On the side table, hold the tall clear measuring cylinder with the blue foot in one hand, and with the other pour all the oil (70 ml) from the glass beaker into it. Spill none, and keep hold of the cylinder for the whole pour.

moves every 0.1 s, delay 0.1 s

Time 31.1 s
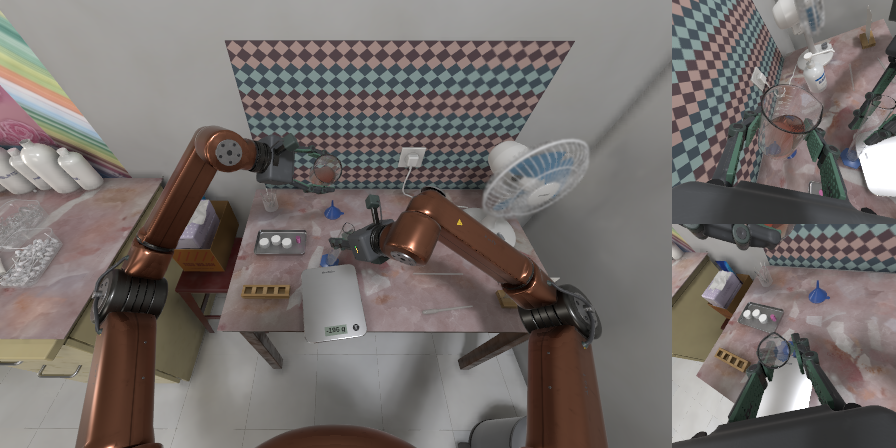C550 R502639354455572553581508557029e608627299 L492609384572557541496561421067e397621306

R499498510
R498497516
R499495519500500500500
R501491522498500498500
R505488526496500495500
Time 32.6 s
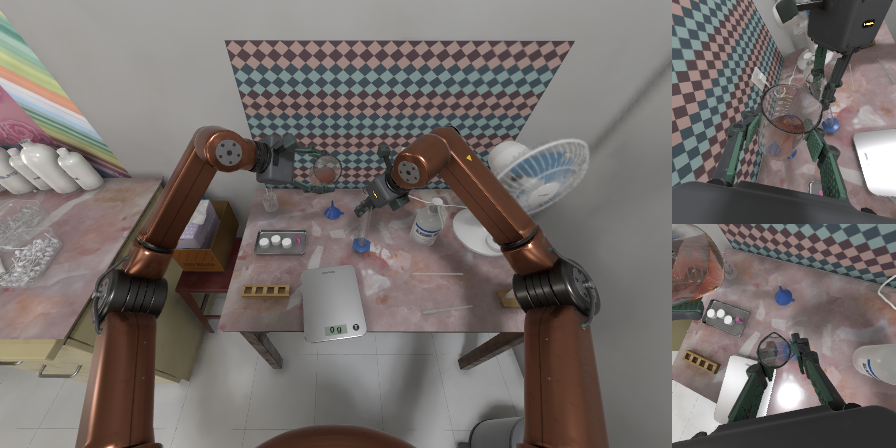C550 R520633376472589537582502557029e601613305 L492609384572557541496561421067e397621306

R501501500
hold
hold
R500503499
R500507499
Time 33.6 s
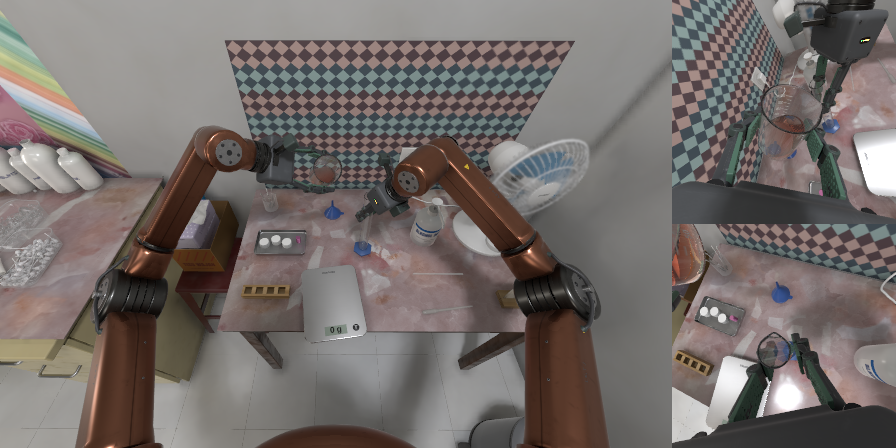C550 R520638377472588538583502556029e602616304 L492609384572557541496561421067e397621306

hold
hold
R500501499500500500527
hold
hold
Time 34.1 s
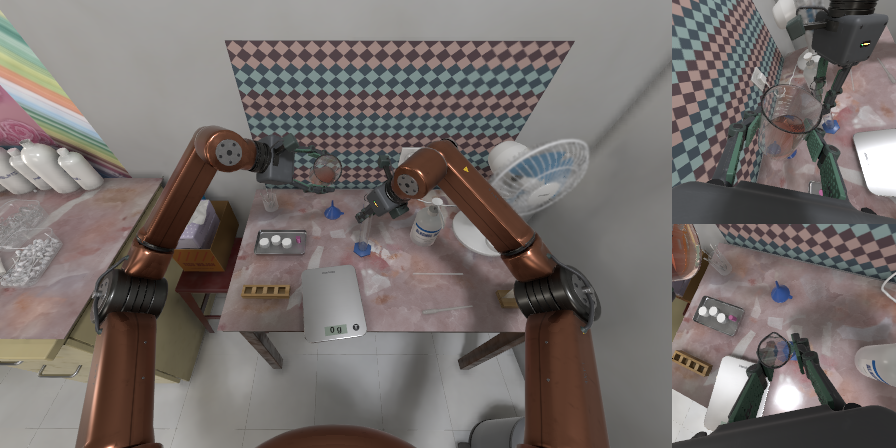C550 R520640377472588538583501556029e603616304 L492608385572557541496561421067e397621306

hold
hold
hold
R500499500501500501500
R500499500502500502500
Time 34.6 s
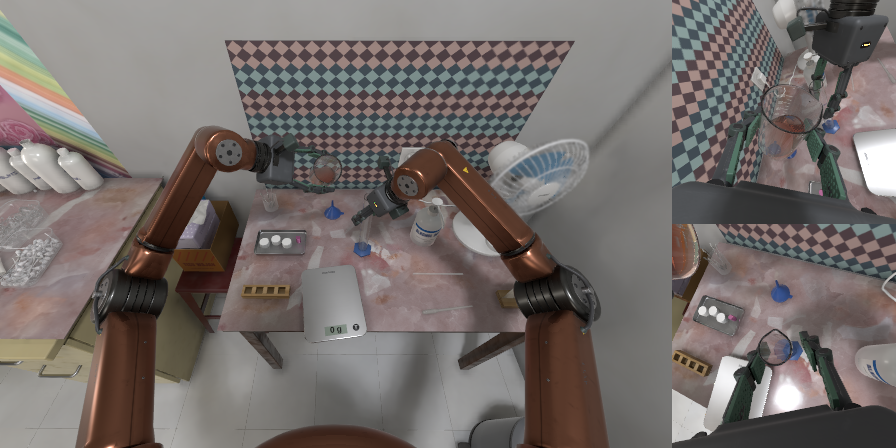C550 R520640376472588538583501556056e603617304 L492609384572557541496561421067e397621306

R500499500505500504500
R500499500508500505500
R500500500512500508500
R500500500515500510500
R500503501518500511500
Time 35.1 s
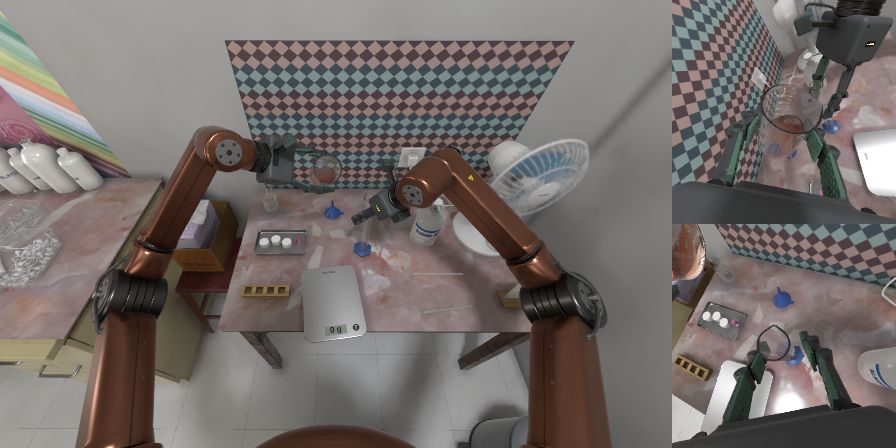C550 R520640377468583545582501557056e607620301 L492609384572557541496561421067e397621306

R499506500519500512500
R499510500519500512500
R499514500518500512500
R500518500517500511500
R500522499514500510500
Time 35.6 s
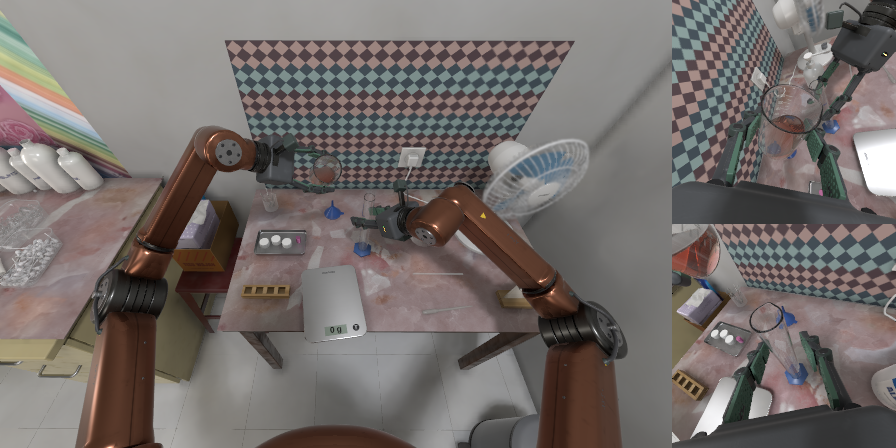C550 R520642377457565563583500556056e618632291 L492609384572557541496561421067e397621306

R500522499510500507500
R500519499
R499513499
R499507499
hold
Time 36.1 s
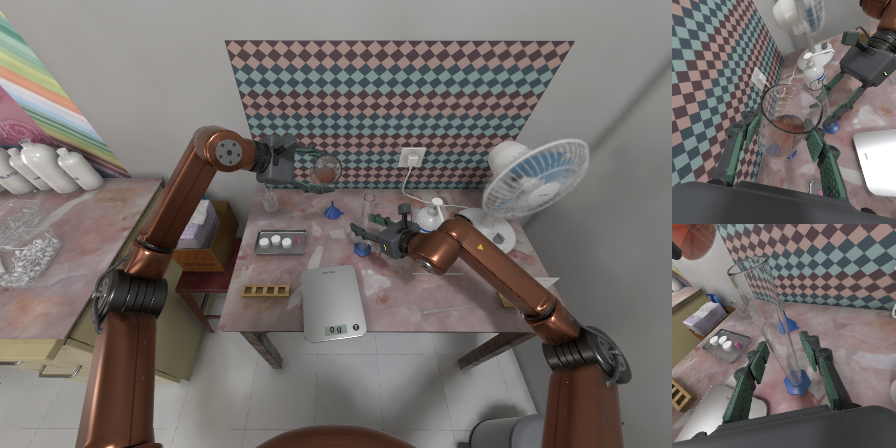C550 R520651377451549572583500556056e623642283 L492608384572557541496561421067e397621306

hold
R500500500500500500464
hold
hold
hold
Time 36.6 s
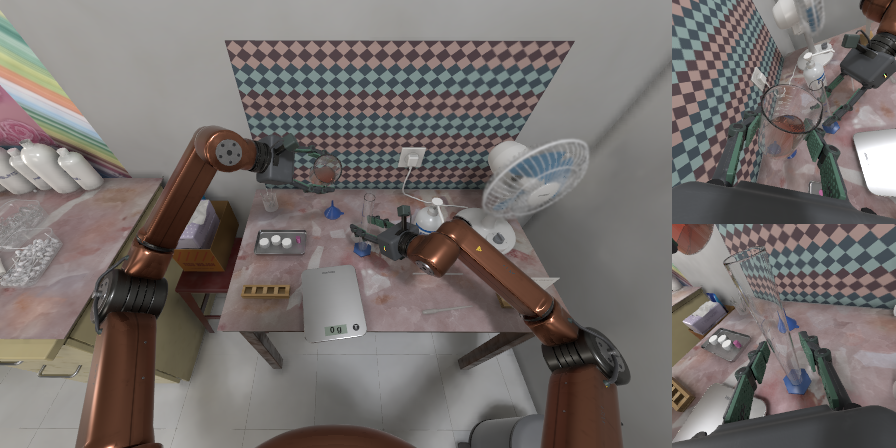C550 R520652377451549572583500556050e623643282 L492608384572557541496561421067e397621306

R500499499
hold
hold
hold
hold
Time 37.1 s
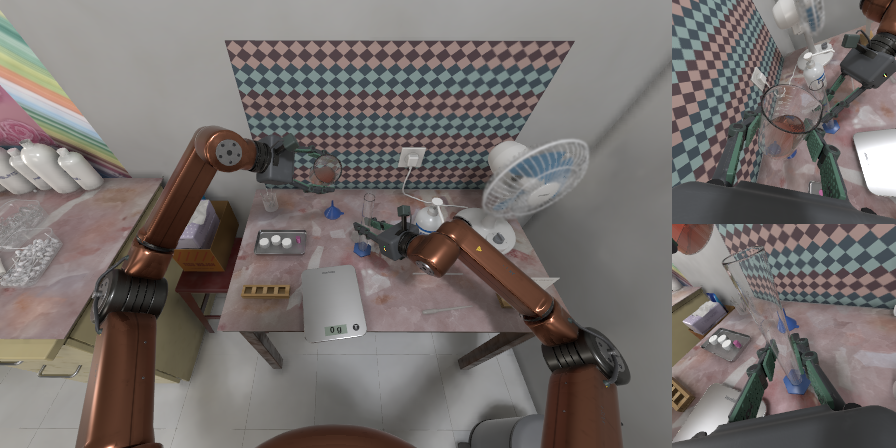C550 R520652377451549572583500556028e623643282 L492609384572557541496561421067e397621306

hold
R501494499 L502499500
R503488497 L504499501
R506481492498500499500 L509499502500501500500
R509477487495500499500 L513498503
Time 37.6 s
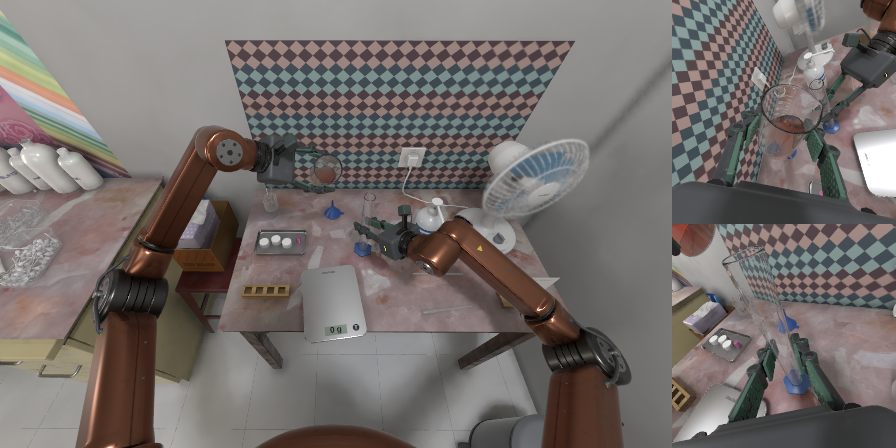C550 R520651377451549572583500556028e623642282 L493609385572557541496561421067e397621306

R511478481490501498500 L519499504500502500500
R511482476487501497500 L524499506500503500500
R511486473485502496500 L528501506500504500500
R510489472484502496500 L532501506501504500500
R508492470484502496500 L536503504501504500500
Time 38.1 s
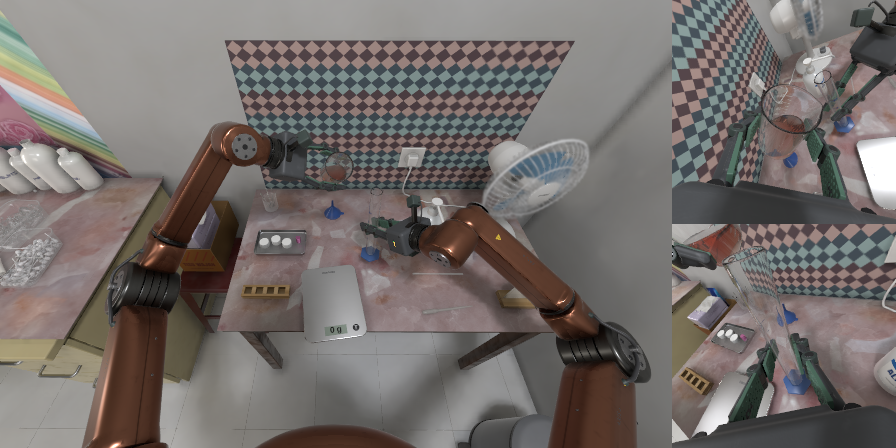C550 R524643369453559566584505555028e625633283 L501608387573557538493561421067e404620309

R506495469485501497500 L540504503501505500500
R504498472488501497500 L539506501500505500500
R502499477492501498500 L535506499500505500500
R500500484 L527504498
R499499490 L518503497501502499500
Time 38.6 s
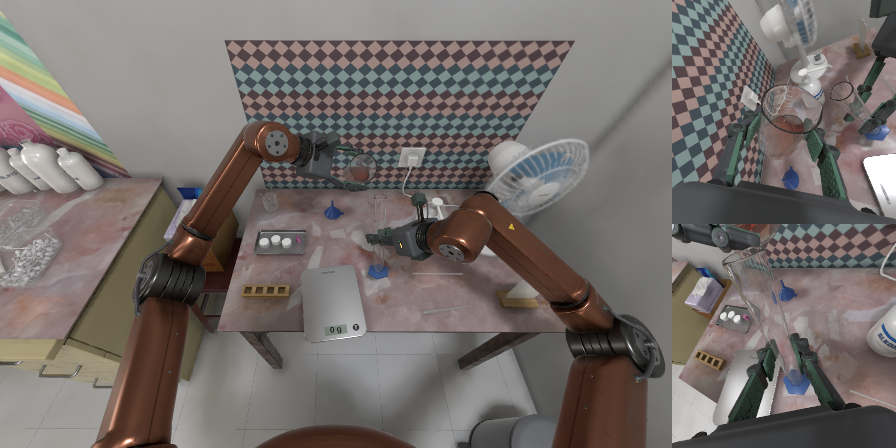C550 R527642358458573554585511551028e626627285 L516611388575557533488561422067e416619313

R500499495499500500500 L510502498
R500499498 L505501499500501500500
hold
hold
hold
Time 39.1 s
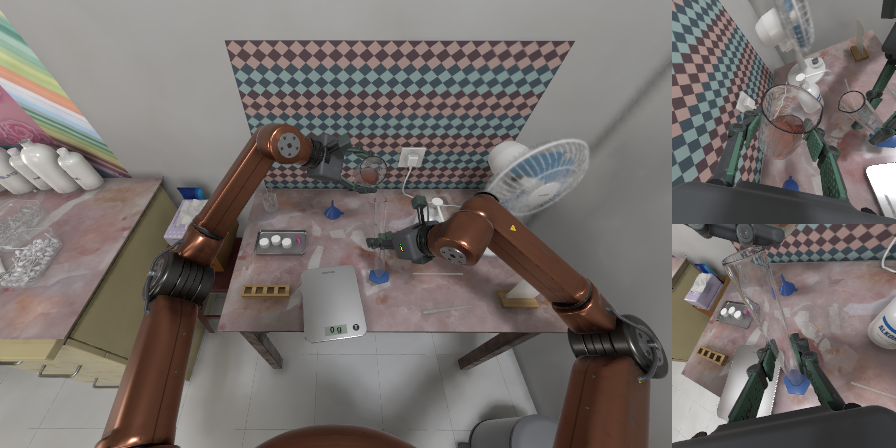C550 R527642355458574553585512551028e626626284 L522612388576557531486561422067e419619314

hold
L500498497504500500500
L501498494508500501500
L502498490512500503500
L503498487516500504500e486509496
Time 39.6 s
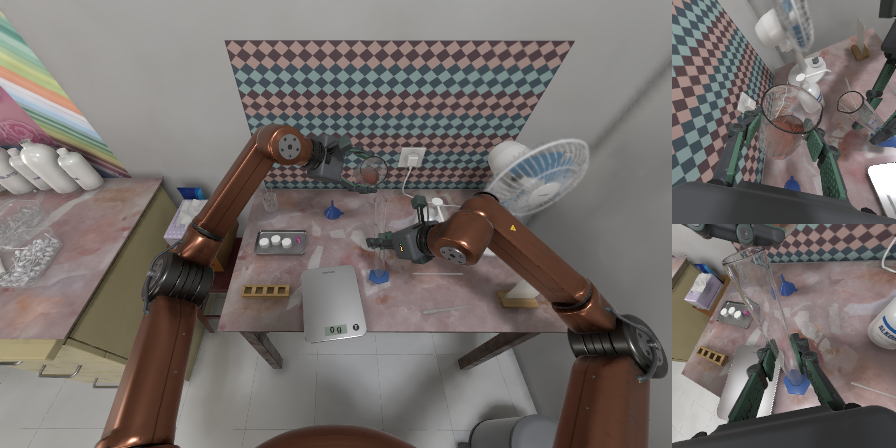C550 R527642355458574553585512551028e626626284 L522612387576556532486563423067e418620313

L504497486518500504500
L503495487519500504500
L502493489519500504500
L502493491517501504500
L501493494515501504500
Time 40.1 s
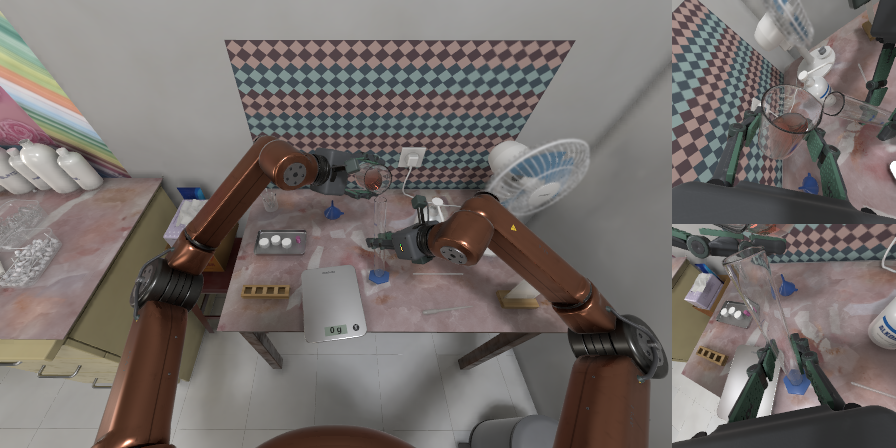C550 R527641355458574553585512551028e626626284 L523610382573550547482580442067e412622311

L501494496512501503500
L500494498510500502500
L500495498507500502500
L500496499506500501500
L500496499505500501500
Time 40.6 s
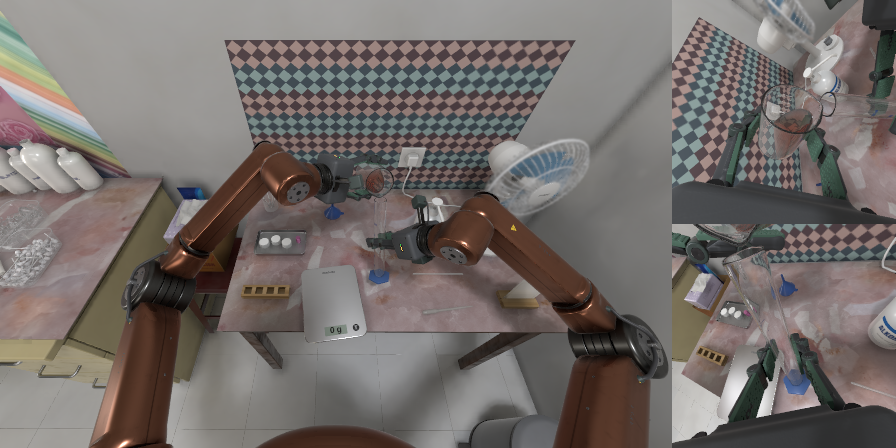C550 R527641355458574553585512551028e626626284 L523609381571544555479587457067e409622310

L500497499504500501500
L500498498503500501500
L500498498503500501500
hold
hold
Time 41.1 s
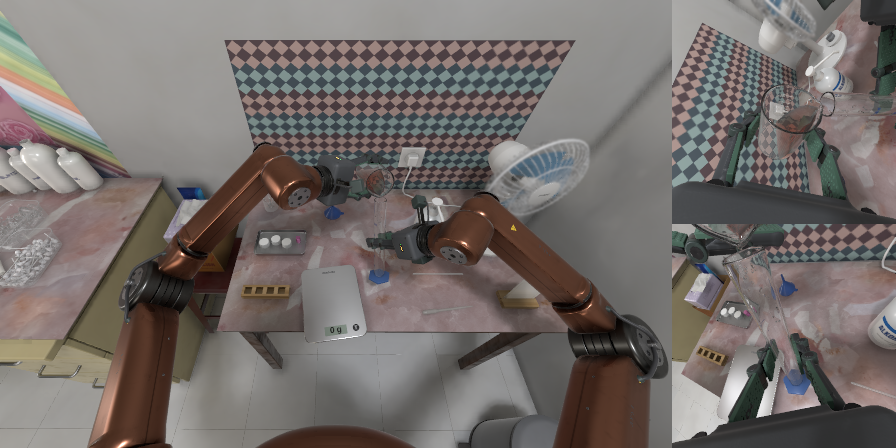C550 R527642355458574553585512551028e626626284 L524608381570542557477590462067e408622310

L500498499501500500500
L500498499502500500500
hold
L500498499502500500500
hold
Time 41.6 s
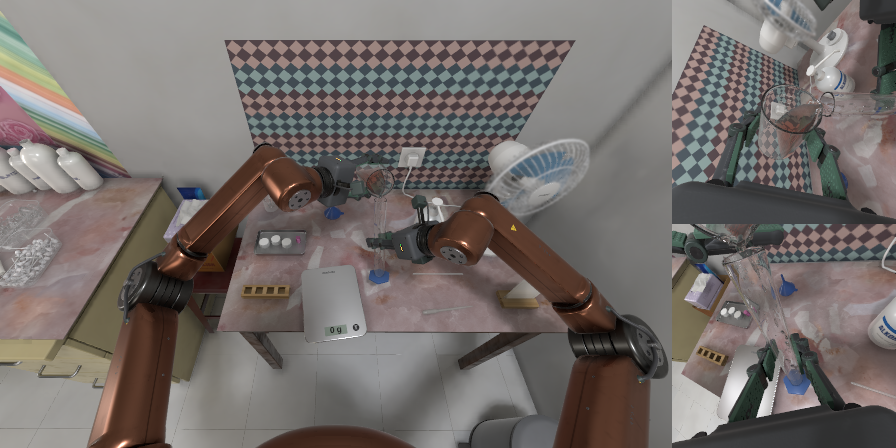C550 R527641355458574553585512551028e626626284 L524607380570541558477591465067e408622310

L500498499502500500500
hold
L499498499502500501500
hold
hold
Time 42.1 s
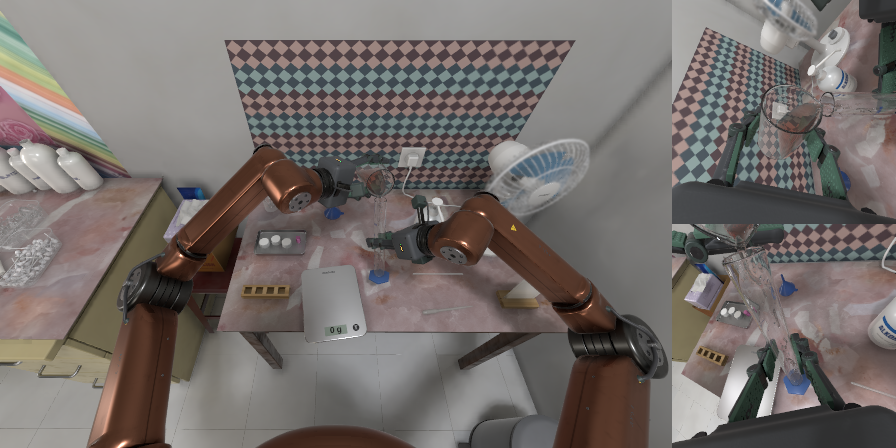C550 R527641355458574553585512551028e626626284 L524607380570540559477591467067e407622310

L500498499502500500500
hold
L500498499502500500500
hold
L500498499502500501500
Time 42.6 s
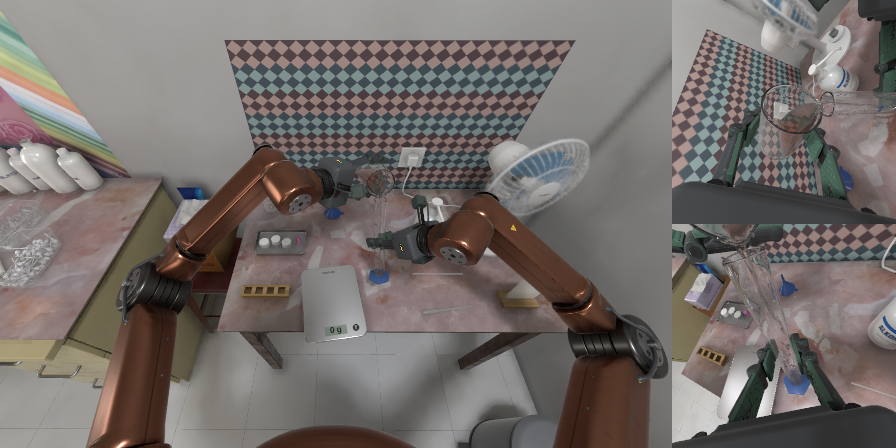C550 R527642355458574553585512551028e626626284 L524606380570539560476592469067e407622310

hold
hold
L500498499502500500500
hold
L500498499502500500500
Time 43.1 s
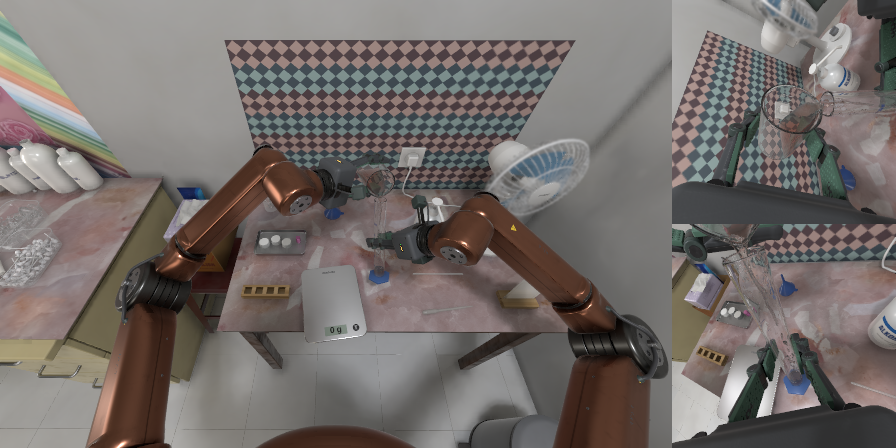C550 R527642355458574553585512551028e626626284 L524606380570538561475592471067e407622310

hold
L500498499502500501500
hold
L499498499502500500500
L499498499502500500500
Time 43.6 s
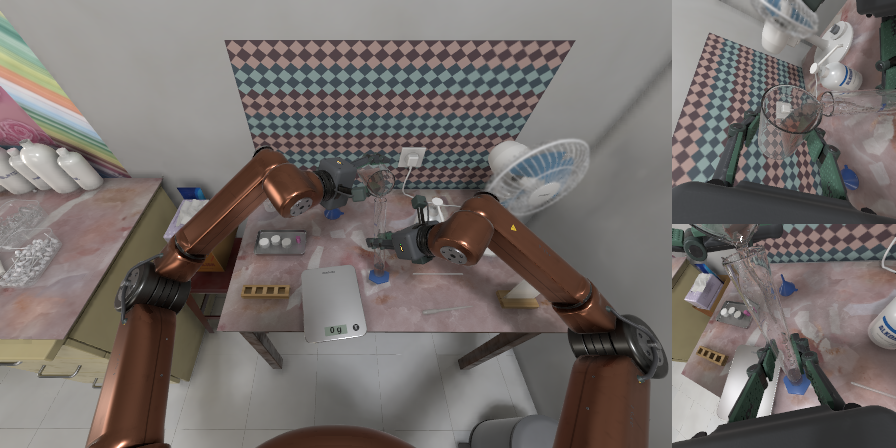C550 R527642355458574553585512551028e626626284 L524606380569537562475593473067e407622310

L500498499502500500500
L500498499502500500500
L500498498502500501500
hold
L500498499502500501500
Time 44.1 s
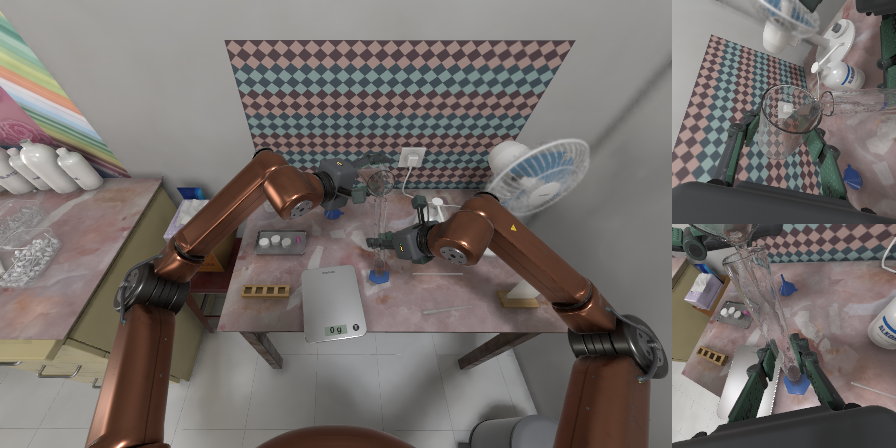C550 R527642355458574553585512551028e626626284 L524605380569535563475594475067e406622310

L500498499502500500500
L500498499502500500500
L500498499502500500500
L500498498502500500500
L500498498502500500500
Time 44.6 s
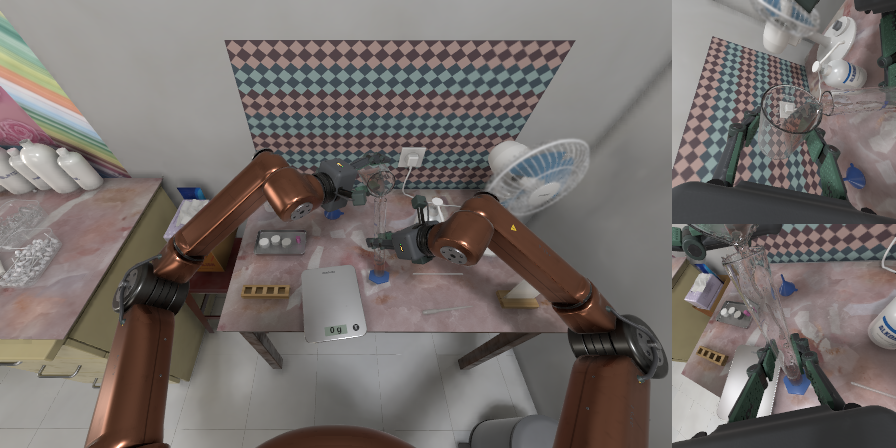C550 R527642355458574553585512551028e626626284 L524605380569534564474594478067e406622309

L500498499502500501500
L500498499502500501500
L500498499502500501500
L500498499502500500500
L500498499502500500500
